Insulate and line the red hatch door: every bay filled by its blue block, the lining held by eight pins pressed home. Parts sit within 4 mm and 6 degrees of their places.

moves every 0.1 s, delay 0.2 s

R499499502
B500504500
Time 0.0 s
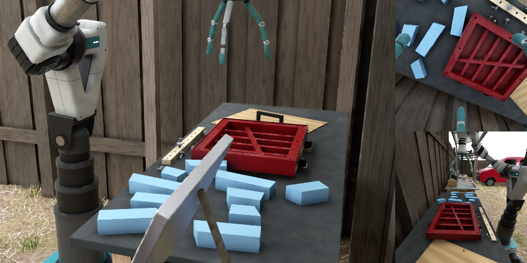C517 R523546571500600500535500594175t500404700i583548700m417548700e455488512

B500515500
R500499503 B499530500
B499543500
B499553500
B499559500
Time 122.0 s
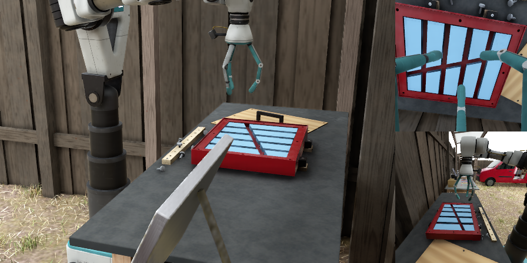C517 R531578619500600500563500578071t500458700i536521700m464521699e474497548

R499475501e499487498
R499474501e499487498
R500474501e500487498
R500471502e500487499
R499473502e500489498
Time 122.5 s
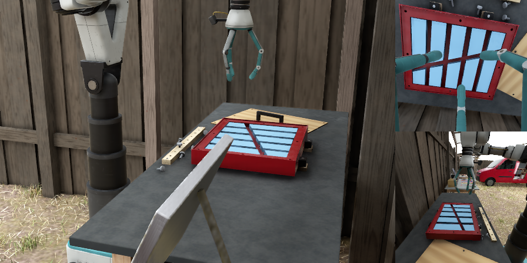C517 R531567619500600500563500578071t500458700i536521700m464521699e474490547

R499475502e500491498
R499479501e500494498
R499484501e500502498
Re500506499
hold
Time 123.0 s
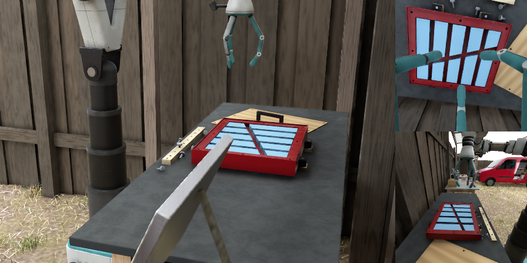C517 R531557619500600500563500578071t500458700i536521700m464521699e475487547

hold
Re500501500
hold
hold
hold
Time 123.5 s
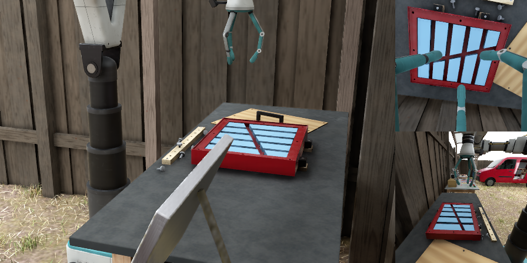C517 R531556619500600500563500578071t500458700i536521700m464521699e475488547

B500505500
B499517500
B499532500
B498545500
R503499511 B498554500
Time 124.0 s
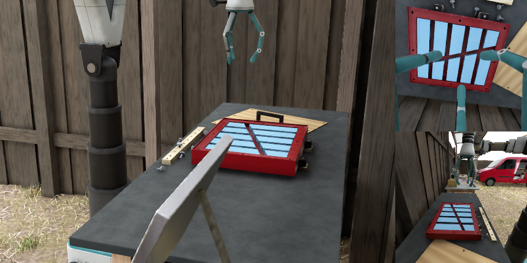C517 R532556621500600501563499578071t500458700i536521700m464521699e478488554

B498559500
B498557500
B498550500
B498539500
B499525500
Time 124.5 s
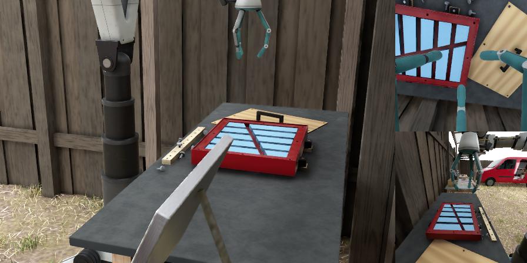C517 R542556654500600499563501578071t500458700i536521700m464521699e487488583

B499510500
hold
hold
hold
hold
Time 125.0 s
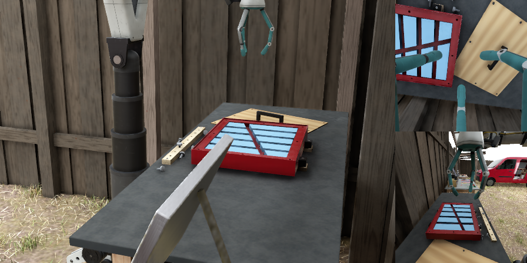C517 R544556660500600500563500578071t500458700i536521700m464521699e487489586

hold
hold
hold
hold
hold
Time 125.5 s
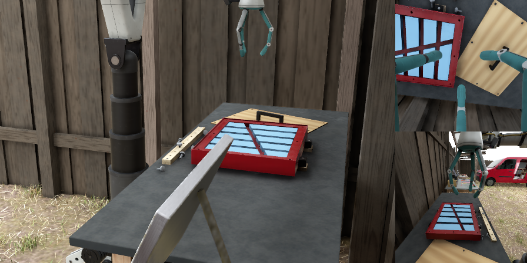C517 R544556660500600500563500578071t500458700i536521700m464521699e488488589

hold
R503506506t500505500i496497500m504497500 B500500500
R507514513t500511500i491494500m509494500
R514526523t500512500i490494500m510494500
R520537531t500511500i490494500m510494500
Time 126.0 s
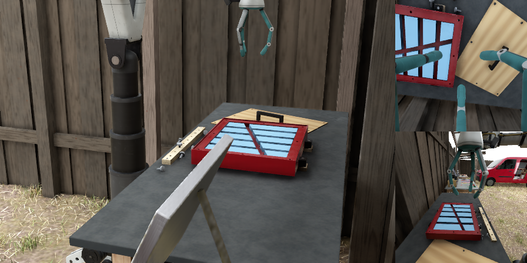C517 R545557661500600500563500578065t500461700i534520700m466520699e489489590

R526547539t500509498i489494498m510494498
R529554544t500502500i499499500m501500500
R531558547t500504499i496498499m503498499
R532560548t500514496i484491495m516491495e524532549
R532561549t500500501i501500501m500500501e523533555
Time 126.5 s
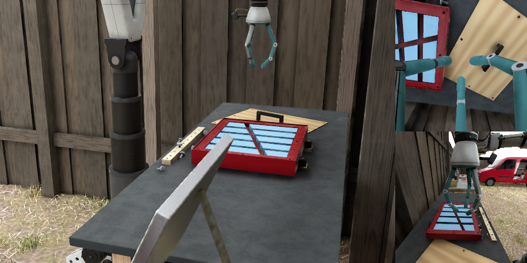C517 R555576676499600500563501578036t500476699i521512699m478512699e499500604

R531561547t500494502e519532556
R528558543e515532555
R525552537e510530550
R518542527t500499500e506524539
R511532518e502518526
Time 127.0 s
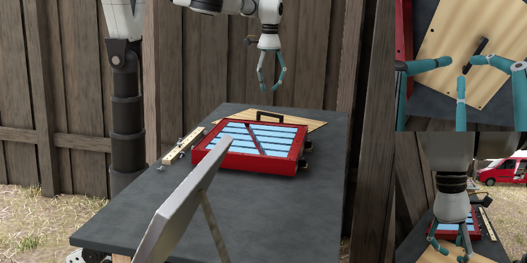C517 R567598692499600500563501578036t500476699i521512700m479512700e507513627

R505519510
R502509505
hold
hold
hold
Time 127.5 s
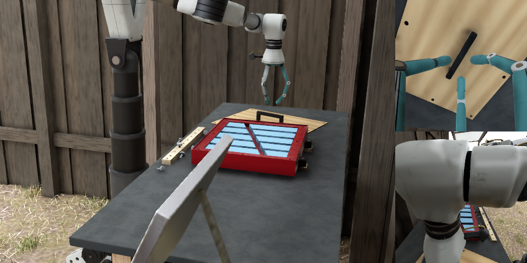C517 R571609698500600500563500578037t500475699i522512700m479512700e508517634

hold
hold
hold
R499499500
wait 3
R499499501
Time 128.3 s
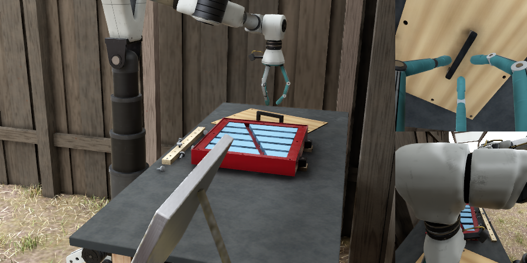C517 R571609698500600500563500578037t500475699i522512700m479512700e508517633

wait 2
R500507502
R500515503
R500524504
R500527504
R501526503
R500522502
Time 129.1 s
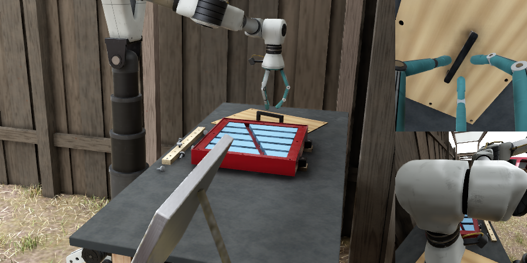C517 R571616699500600500563500578037t500475699i522512700m479512700e507521636

hold
R499507501
hold
hold
hold
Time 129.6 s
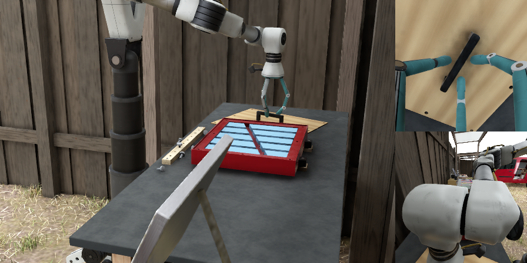C517 R571621699500600500563500578037t500475699i522512700m479512700e506524638

hold
Rt500506500i494497500m505497500
Rt500511500i489494500m510494500
Rt500503500i498499500m502499500
Rt500509497i488493496m512493496
Rt500522492i473485488m527485488
Rt500533486i461477478m539477479
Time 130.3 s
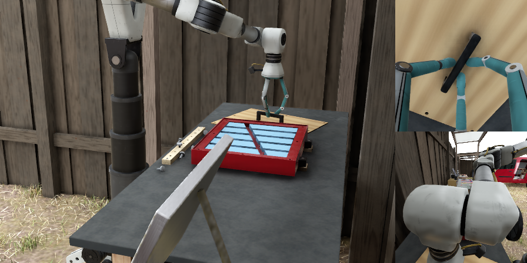C517 R571621699500600500563500578022t500482699i515508700m485509699e506524638

Rt500535484i468477480m532477481
Rt500534485i472477482m527477483
Rt500530487i474477483m525477484
Rt500530488i475476484m524477485
Rt500529488i476476485m523477486
Ri477476485m522476486
R502498504i478476485m521477486
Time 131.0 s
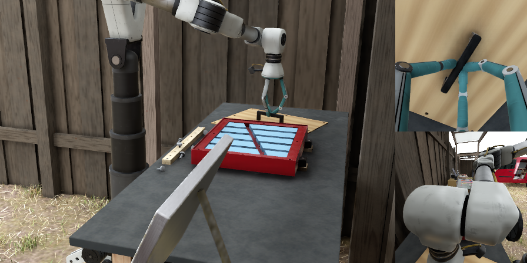C517 R571621699500600500563500578007t500486698i504506697m496506696e506524638

R506498510t500529488i479476486m520477487
R510497517i480477486m519477487
R512495521
R511490519i481476487m518477487
R508483514e504488515
R505472508
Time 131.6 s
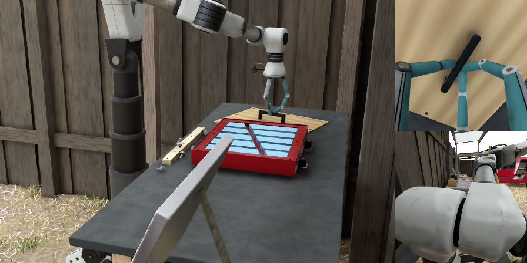C517 R575621703500600500563500578007t500485698i504506697m496506696e508524646

R502459504t500530488i481476487m518476488
R499452502
R499448499t500531487i482475487
R497454494i483475487m516476488
R495464486500501500500t500530488i484476488m515476489
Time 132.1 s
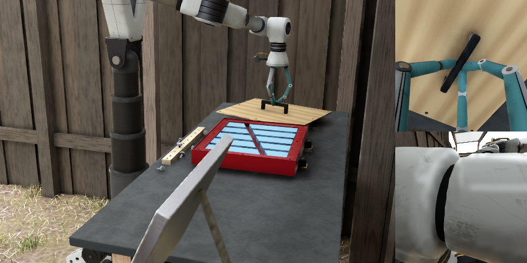C517 R576608706500600500563500578006t500485698i504505697m496505697e510516644

R490477474500505500500e497487466
R486487460500510500500i485476488m514476489
R482494447501517500500
R479498438501523500500i486476489m512476489
R477499432501528499500e475501433
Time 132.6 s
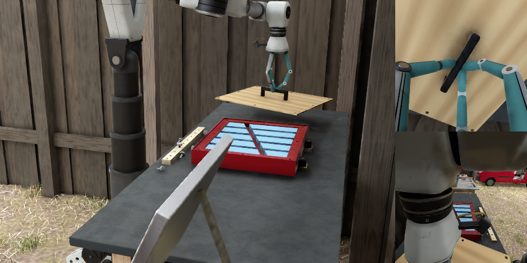C517 R574597697501600500568499574006t500484698i505504697m496504697e508511629

R476499430501530499500i487476489m511476490
R476499430501531499500
R476499431501532500500t500531487i488475490m511476490
R476499431501532500500
R477499431501532500500e461499449
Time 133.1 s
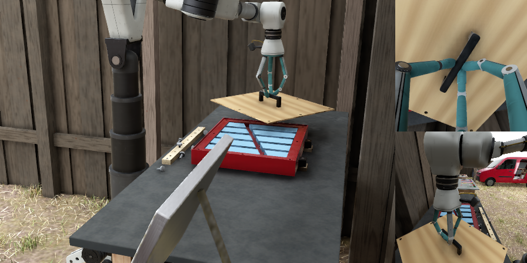C517 R564597667503600502592497539006t500484698i505504697m495504697e496512602

R477499431500532500500t500533486m512476490
R476499431500531500500
R476499431500531499500
R476499431501530499500
R478499434501526499500e455496465
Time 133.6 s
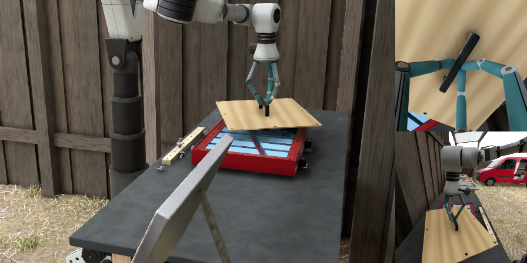C517 R556597641504600501600496500006t500483698i505503697m495503697e480512583

R480499439500519500500e460494471
R483501449500512500500e467495478
R487503462e476498485
R491504476
hold
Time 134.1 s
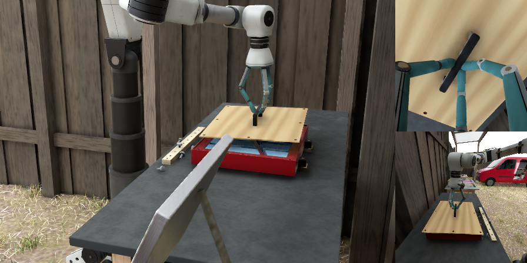C517 R549598616505600501595495470006t500483698i505503697m495503697e464511571

hold
hold
R499498501m511477490
hold
R499499501
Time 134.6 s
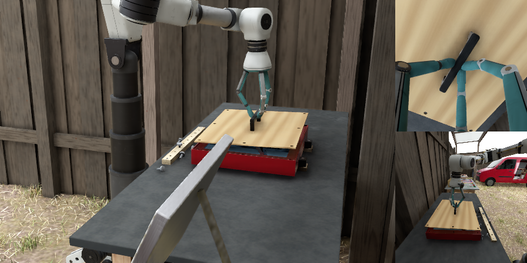C517 R547599611505600501595495469006t500483698i505503697m495503697e462511570

R499503501
R500508501499500499500
R500510502t500531488i473483484m527484484
R500510502
R500508502500500499500
R499506501t500528489i474481484m525481485
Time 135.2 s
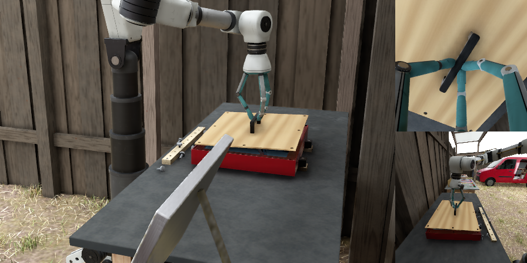C517 R547602611506600500595495469006t500484698i504505697m496505697e462513570

R498503498t500526490i476482486m524481486
R497501495i477482486m523482486
R497501496499500500500t500525491m522482487
R499501499i478482487
R499502502498500501500m521483488
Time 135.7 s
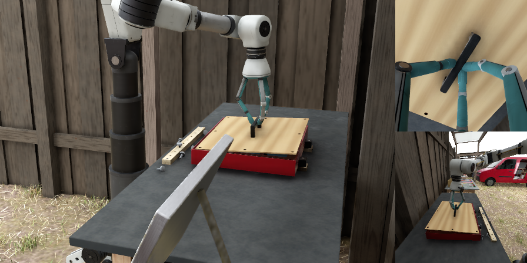C517 R547604610506600501595494469006t500485698i504505697m496505697e461514570

R500502503498500501500
R497502504t500524491i479483487
R494501504
R495501503500500501500
R497501502500500502500
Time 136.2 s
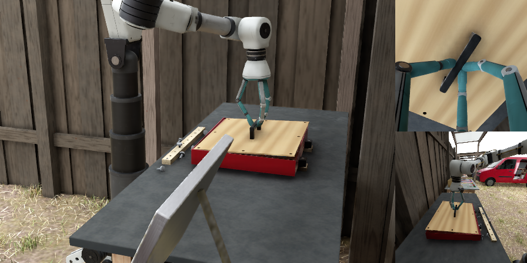C517 R546606610505600499595494469006t500484698i504505697m496505697e462514571

R500502501501500503500t500525491i478485488m521485488
R502503501501500503500
R501502501
R501500501500500501500
R500499501
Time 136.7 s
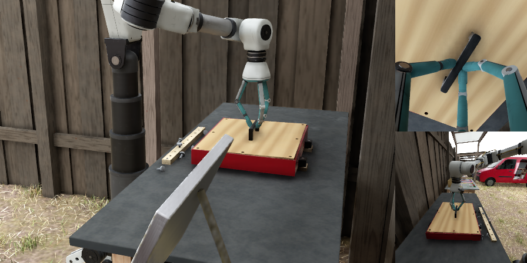C517 R546607610502600500595498469007t500485698i504506697m496506697e463515572

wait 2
Rt500512496i489492495m511492495
Rt500499500i500500501m500500501
Ri501500500m499500500
Rt500499500i501500500m499500500
R499500501t500499500i501500499m499500499
Rt500498500i502501500m498501500
Rt500491500i513506500m487506501
Rt500490500i516506501m484506501
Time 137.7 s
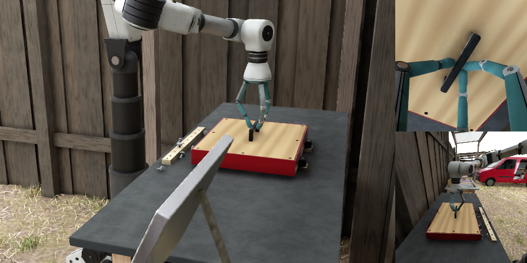C517 R546608610502600500595498469012t500482699i506507698m494507697e464515572

Rt500494500i512504501m488504501
Rt500500501i505501501m495501501
hold
Rm499500501
hold
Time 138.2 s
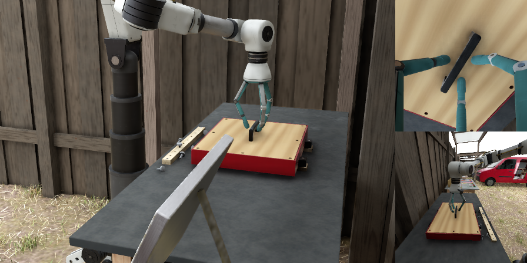C517 R546608610502600500595498469040t500474700i523513699m477513700e464515572

hold
R499495502
R497488502
R493481503500499500500
R488477505500498501500
R482476508500493502500e491486492
R475477510501486504500
R468476512503475506500
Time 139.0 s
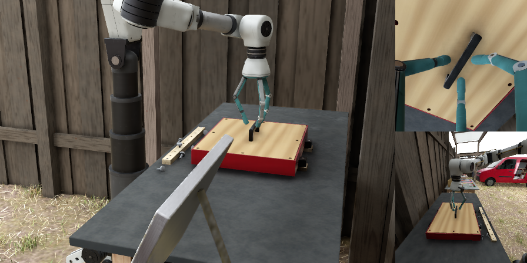C517 R544602611501600500596499471040t500474700i523513699m477513700e462512570

R460475515505464509500
R453473516507455510500
R449472518509450511500
R448473519510450511500e486484491
R449473519512452510500
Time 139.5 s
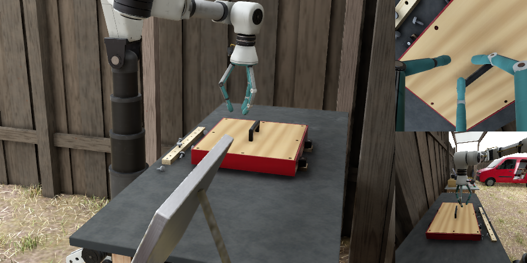C517 R529593616491600503599508513040t500474700i523513699m477513700e457506566

R455476516511460509500
R464481513508472506500
R475487509
R486492506502493502500
hold
